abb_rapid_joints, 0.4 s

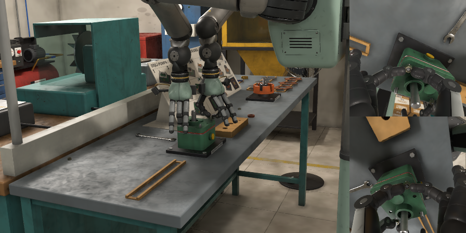R joints 93 26 -112 120 -71 -8 20, 395 -99 97, 0 -1 -100, -95 30 -1, 7, tips 0 -14 129, 23 86 141, 0 11 130, -23 85 141. L joints 100 6 -120 99 -60 5 -69, 466 1 97, 1 0 -100, 33 -94 0, 8, tips 0 14 129, 23 -88 140, 0 -11 130, -23 -87 141. Torso joints 835. Base. Camera -183 1358 511, 43 -87 -25, -90 -44 -4
T_ROB_R: MoveAbsJ [93.0,25.6,-112.2,120.4,-71.0,-8.3,20.4], vmax, fine, tool0;
T_ROB_R: g_MoveTo 7.2;
T_ROB_R: Set_thumb [0.0,-14.2,128.6];
T_ROB_R: Set_index [23.0,85.8,141.2];
T_ROB_R: Set_middle [0.0,10.7,130.0];
T_ROB_R: Set_ring [-23.0,84.9,141.4];
T_ROB_L: MoveAbsJ [100.3,5.8,-120.3,99.1,-59.8,5.0,-68.5], vmax, fine, tool0;
T_ROB_L: g_MoveTo 7.9;
T_ROB_L: Set_thumb [0.0,14.5,128.8];
T_ROB_L: Set_index [23.0,-88.2,139.7];
T_ROB_L: Set_middle [0.0,-11.1,130.0];
T_ROB_L: Set_ring [-23.0,-87.0,140.6];
Set_torso [835.5];
Set_base [0.0,0.0,0.0];

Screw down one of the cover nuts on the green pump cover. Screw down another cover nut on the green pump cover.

T_ROB_R: MoveAbsJ [94.0,25.2,-114.3,120.5,-68.9,-8.6,-8.8], vmax, fine, tool0;
T_ROB_R: g_MoveTo 11.9;
T_ROB_R: Set_thumb [0.0,-16.8,128.6];
T_ROB_R: Set_index [23.0,90.2,138.3];
T_ROB_R: Set_middle [0.0,13.2,130.0];
T_ROB_R: Set_ring [-23.0,89.2,139.7];
T_ROB_L: MoveAbsJ [97.1,7.1,-116.9,98.6,-63.4,2.3,-41.0], vmax, fine, tool0;
T_ROB_L: g_MoveTo 12.0;
T_ROB_L: Set_thumb [0.0,16.0,128.9];
T_ROB_L: Set_index [23.0,-91.7,137.7];
T_ROB_L: Set_middle [0.0,-13.3,130.0];
T_ROB_L: Set_ring [-23.0,-90.0,138.3];
Set_torso [838.8];
Set_base [0.0,0.2,0.0];
